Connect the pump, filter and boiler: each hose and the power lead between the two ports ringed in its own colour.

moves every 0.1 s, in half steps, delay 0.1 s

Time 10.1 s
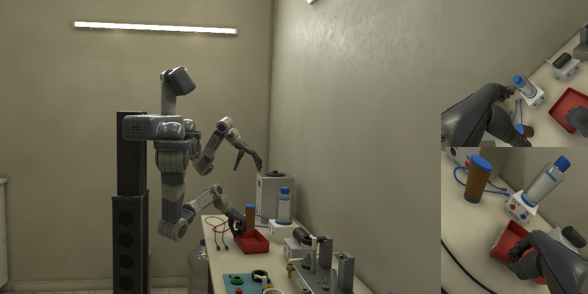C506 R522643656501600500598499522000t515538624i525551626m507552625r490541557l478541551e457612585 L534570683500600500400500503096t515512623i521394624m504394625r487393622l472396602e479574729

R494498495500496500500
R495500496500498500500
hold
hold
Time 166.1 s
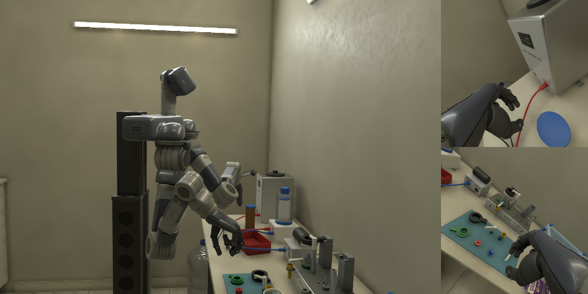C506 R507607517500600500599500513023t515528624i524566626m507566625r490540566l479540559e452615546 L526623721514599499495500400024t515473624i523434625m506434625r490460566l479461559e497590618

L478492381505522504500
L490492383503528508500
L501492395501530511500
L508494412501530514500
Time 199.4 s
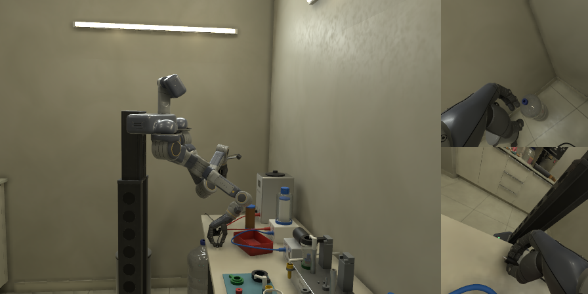C506 R500651648498599488400498506011t515532624i524557625m506558624r490540564l479540558e474570698 L508611806500600500502500400024t515473625i524434625m506434625r490460566l479461559e484603720

R496506499r500500497l501501498
R497500500i498485494l501501498
R497494500m500489495r500500497l501501498
R498480499r500500497l500500498
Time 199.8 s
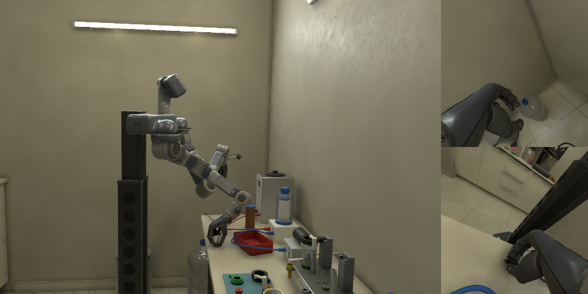C506 R500651648497599488400498506010t514533624i524557625m505558625r490540561l479541555e474570698 L508611806500600500502500400024t515473625i524434625m506434625r490460566l479461559e484603720

R498468499
R496468499r500501497l500500498
R497474497
R498486499
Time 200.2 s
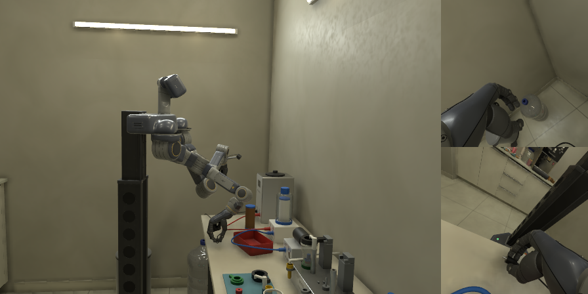C506 R500645648497599488400498506010t514533624i524557625m506558625r490541558l479541552e473567699 L508611806500600499502499400024t515473625i524434625m506434625r490460566l479461559e484603720

R498496499m500488494r500501499l500501499
hold
hold
R499486489r499501499
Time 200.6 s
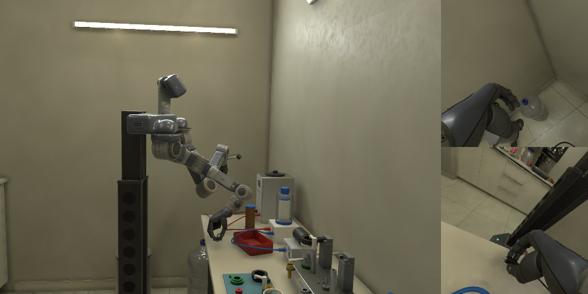C506 R500644648497599488400498506010t514533624i524557625m507558625r490542557l478542552e473567699 L508611806500600500502500400024t515473625i524434625m506434625r490460566l479461559e484603720

R501470474500496500500
R504456459500492500500
R507450446501486498500e519492493
R511450433501480498500e525492490
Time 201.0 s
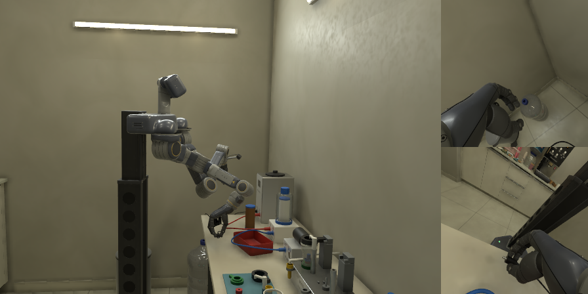C506 R501637642498599488400498501010t514533624i524557625m507558625r490542556l478542551e475567699 L508611806500600499502499400024t515473625i524434625m506434625r490460566l479461559e484603720

R513452424501474498500e527500484
R515458421501470498500e527506481
R517464419501468498500e528506479
R516468417500466500500e528510477
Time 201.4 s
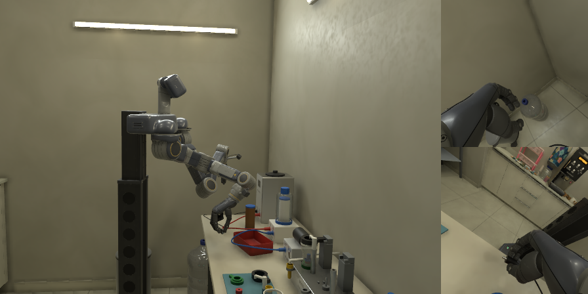C506 R505627626501599490402499481010t514533624i524557625m507558625r490542556l478542551e480566696 L508611806500600500502500400024t515473625i524434625m506434625r490460566l479461559e484603720

R516472417500466500500e529508475
R516476417501466498500
R518476418501466498500
R518480418500464500500
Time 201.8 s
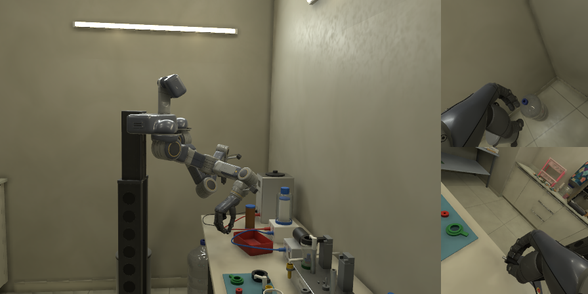C506 R510620605504600492411500454010t514533624i524557625m507558625r490542556l478542551e489568689 L508611806500600500502500400024t515473625i524434625m506434625r490460566l479461559e484603720

R519482416500464500500e533504465
R521484418500464500500e534500463
R524486420498462499500e533500462
R526492424498460499500
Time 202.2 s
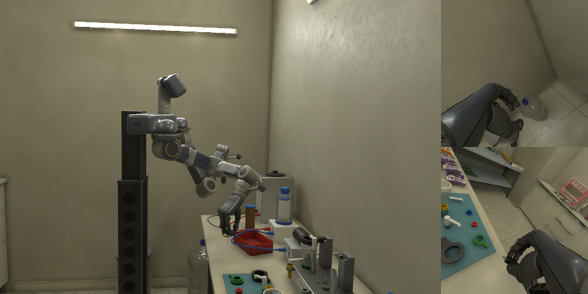C506 R514617590505600494425500434010t514533624i524557625m507558625r490542556l478542551e495568683 L508611806500600500502500400024t515473625i524434625m506434625r490460566l479461559e484603720

R529496433500458497500
R530502450498454499500
R532508469498452499500
R534516495500452497500e492506506
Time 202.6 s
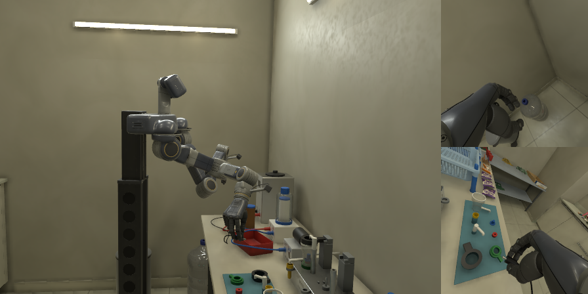C506 R521617576508600495451500413010t514533624i524557625m507558625r490542556l478542551e500569676 L508611806500600500502500400024t515473625i524434625m506434625r490460566l479461559e484603720

R535524517500452497500e482506521
R538530538498454499500e470512532
R538534551498458496500
R538536560500464494500
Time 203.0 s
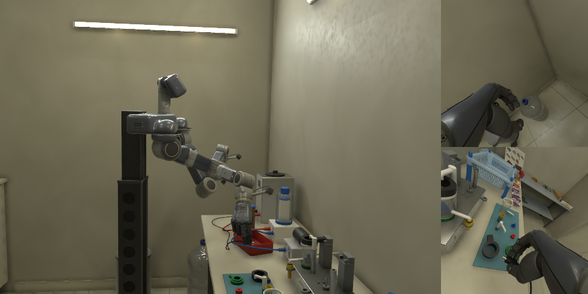C506 R531624583511599499488500401010t514533624i524557625m507558625r490542556l478542551e494572681 L508611806500600500502500400024t515473625i524434625m506434625r490460566l479461559e484603720

R542536562501468496500
R544536556501476496500
R543536548501484496500
R538530533500490497500e490506505
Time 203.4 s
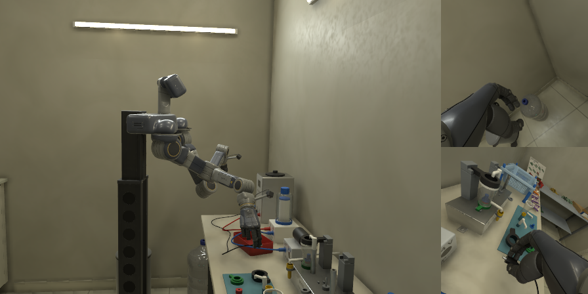C506 R541632596514599501507500400010t514533624i524557625m507558625r490542556l478542551e486576686 L508611806500600500502500400024t515473625i524434625m506434625r490460566l479461559e484603720

R531522519t504528489r500501499
R522514511501498498500
R516508506
hold
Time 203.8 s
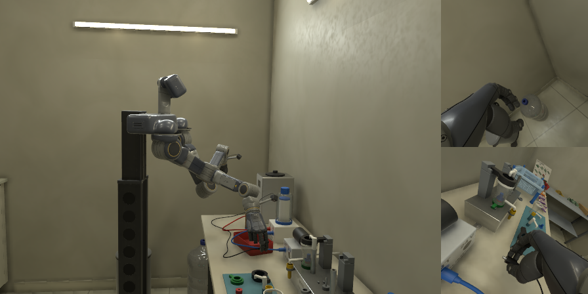C506 R546635599514599502509500400010t515533624i524557625m507558625r490543556l478542551e486577686 L508611806500600500502500400024t515473625i524434625m506434625r490460566l479461559e484603720

hold
R498500499
R498500499
R501500498
R513508500
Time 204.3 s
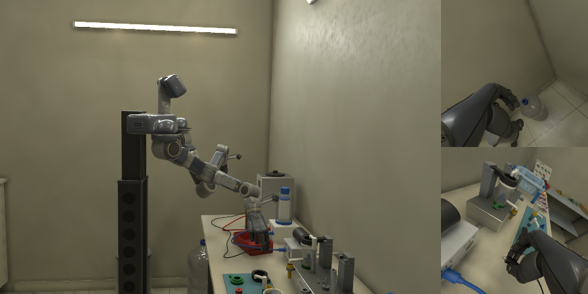C506 R547636599515599502509500400010t515533624i524557625m507558625r490543556l478542551e487577685 L508611806500600500502500400024t515473625i524434625m506434625r490460566l479461559e484603720

R527516505
R544524507
R554528507498502499500
R550524503
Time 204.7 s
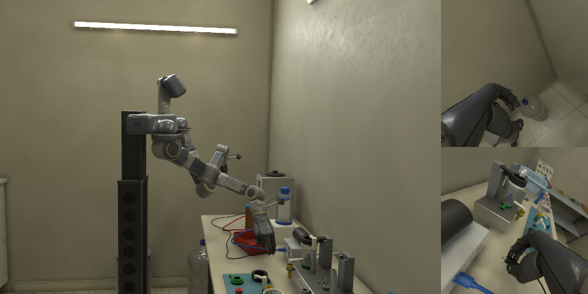C506 R556641601515599501509500400010t515533624i524557625m507558625r490543556l478542551e490579681 L508611806500600500502500400024t515473625i524434625m506434625r490460566l479461559e484603720

R540514503
R527506502e519494484
R517502502
R507500501501500498500
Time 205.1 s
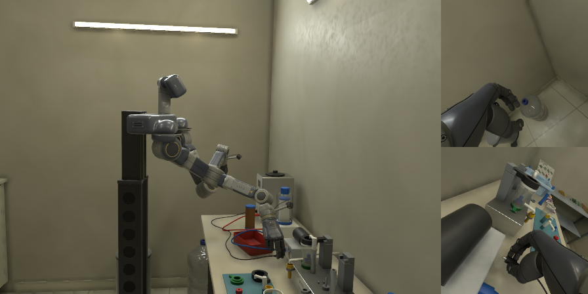C506 R563643602515599501508500400010t515533624i524557625m507558625r490543556l478542551e493579677 L508611806500600500502500400024t515473625i524434625m506434625r490460566l479461559e484603720

R501498498
R498498499
hold
hold
hold
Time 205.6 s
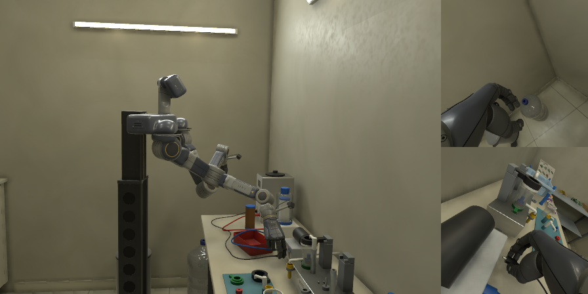C506 R564643602515599501508500400010t515533624i524557625m507558625r490543556l478542551e493579677 L508611806500600500502500400024t515473625i524434625m506434625r490460566l479461559e484603720

hold
R497498500
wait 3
R506500500
R511500499499500502500
R511498499
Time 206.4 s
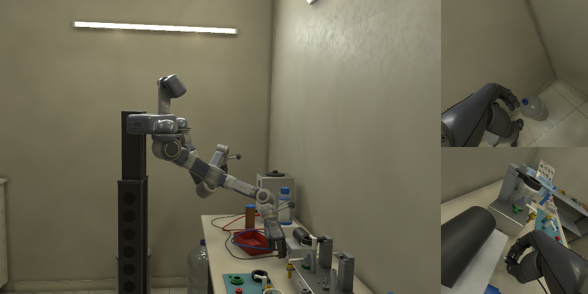C506 R565643602515599501508500400010t515533624i524557625m507558625r490543556l478542551e493579677 L508611806500600500502500400024t515473625i524434625m506434625r490460566l479461559e484603720

R510498501
R509498502t505528489m499487493
R504498501
R503498500
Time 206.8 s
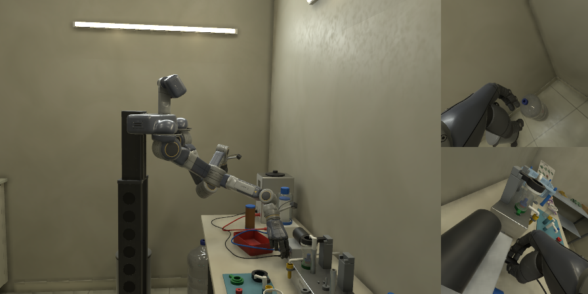C506 R567643602514599501508500400010t515532624i524557625m507558625r490543556l478542551e495579675 L508611806500600500502500400024t515473625i524434625m506434625r490460566l479461559e484603720

hold
hold
R504500501
R506500502
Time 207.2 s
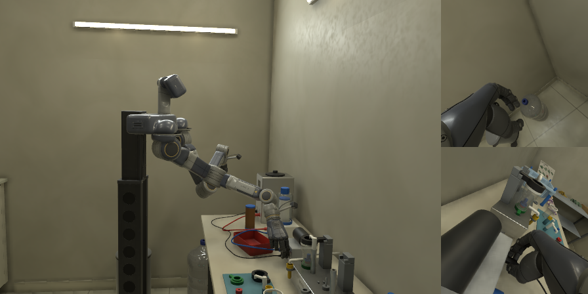C506 R567643602514599501508499400010t515532624i524557625m507558625r490543556l478542551e495579675 L508611806500600500502500400024t515473625i524434625m506434625r490460566l479461559e484603720

R504498501
R504498501
R504498501501500498500
hold
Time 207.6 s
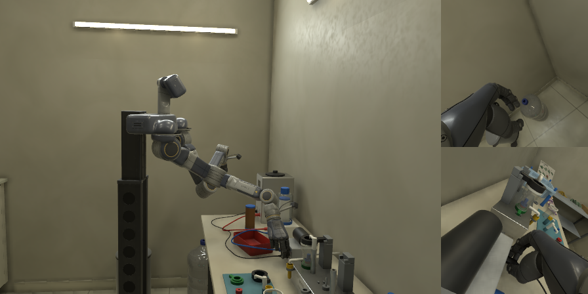C506 R568643602514599501508500400010t514532624i524557625m507558625r490543556l478542551e495579674 L508611806500600500502500400024t515473625i524434625m506434625r490460566l479461559e484603720

hold
R499498502
R496498502
R492500501
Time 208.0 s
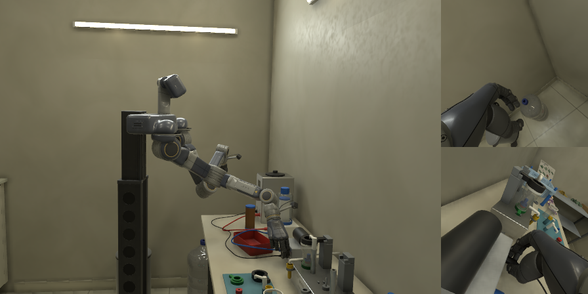C506 R567643602514599501508500400010t515532624i524557625m507558624r490543556l478542551e495579675 L508611806500600500502500400024t515473625i524434625m506434625r490460566l479461559e484603720

R487498500
R490498499
hold
hold
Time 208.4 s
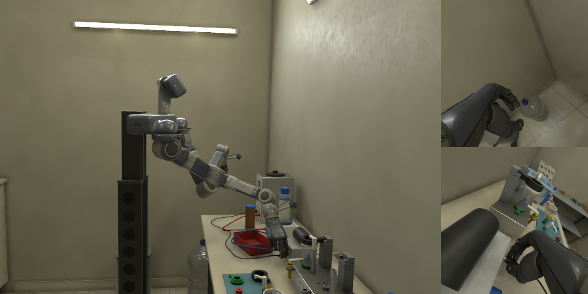C506 R566643602515599501508500400010t516532624i524557625m508557624r490543556l478542551e494579676 L508611806500600500502500400024t515473625i524434625m506434625r490460566l479461559e484603720

hold
R497496500
R497494500
R500496500500498500500
R503498500
R506498500
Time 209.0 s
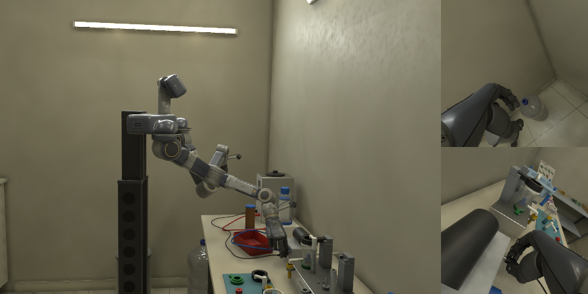C506 R566643602514599501509500400010t516532624i524557625m508557624r490543556l478542551e494579676 L508611806500600500502500400024t515473625i524434625m506434625r490460566l479461559e484603720

R506498500
R503498500
hold
hold
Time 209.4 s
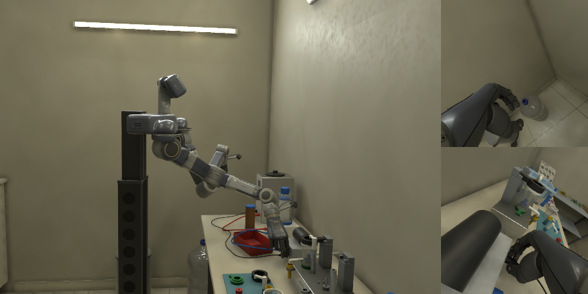C506 R567643602514599501509500400010t515532624i524557625m508557624r490543556l478542551e495579675 L508611806500600500502500400024t515473625i524434625m506434625r490460566l479461559e484603720

R502498501
R504498501
R504498501501500498500
hold
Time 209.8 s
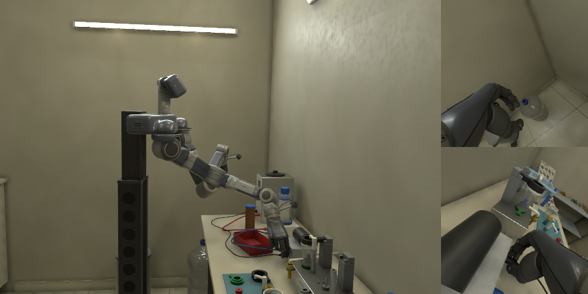C506 R567643602514599501509500400010t515532624i524557625m508557624r490543556l478542551e495579675 L508611806500600500502500400024t515473625i524434625m506434625r490460566l479461559e484603720

hold
R499498502
R496498502
R492498501
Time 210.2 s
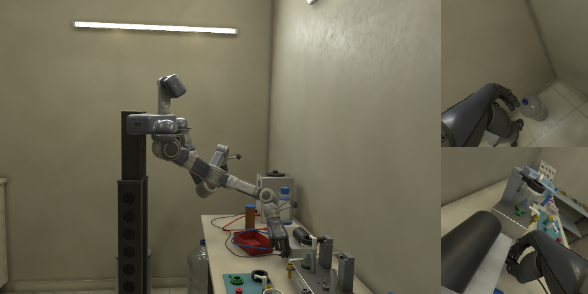C506 R567643602514599502509500400010t515532624i524557625m508557624r490543556l478542551e495579675 L508611806500600500502500400024t515473625i524434625m506434625r490460566l479461559e484603720

R487498500
hold
R493498499
hold
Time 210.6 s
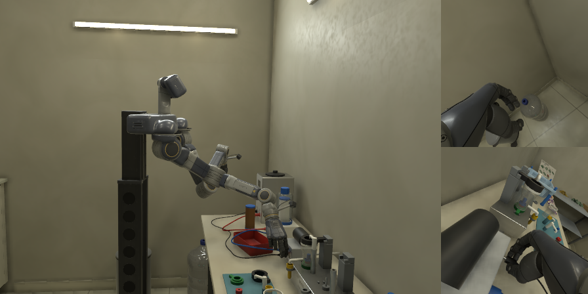C506 R566642602515599502509500400010t516532624i524557625m508557624r490543556l478542551e494579676 L508611806500600500502500400024t515473625i524434625m506434625r490460566l479461559e484603720

hold
R500504497
R500508494
R502506494
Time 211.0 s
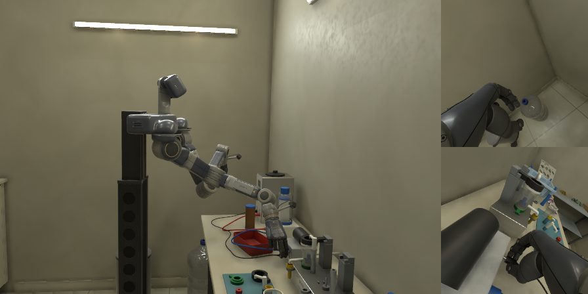C506 R566643602515599502509500400010t516532624i524557625m508557624r490543556l478542551e494580675 L508611806500600500502500400024t515473625i524434625m506434625r490460566l479461559e484603720

R504502498
R506500500e505494497
R506498500
hold
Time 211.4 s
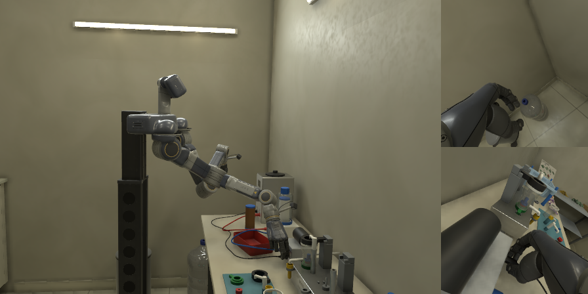C506 R567644601514599502509500400010t515532624i524557625m508557624r490543556l478542551e495579675 L508611806500600500502500400024t515473625i524434625m506434625r490460566l479461559e484603720

hold
hold
R504498501
R507498501
hold
